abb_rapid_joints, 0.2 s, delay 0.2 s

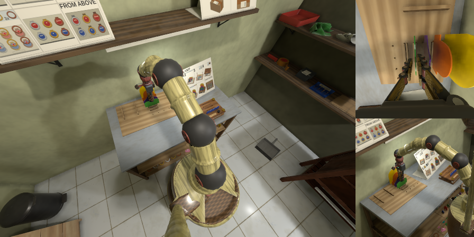R joints -2 35 24 67 0 54 95, 738 22 105, 0 0 -100, 100 -6 0, 13. Torso joints 196. Base. Camera 41 158 873, 46 -26 -85, -49 -87 0
MoveAbsJ [-1.6,34.8,23.9,66.6,0.2,54.3,94.9], vmax, fine, tool0;
g_MoveTo 13.0;
Set_torso [195.8];
Set_base [0.0,0.0,0.0];

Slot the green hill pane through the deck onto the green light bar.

MoveAbsJ [-1.7,36.3,24.6,66.2,0.2,52.4,95.0], vmax, fine, tool0;
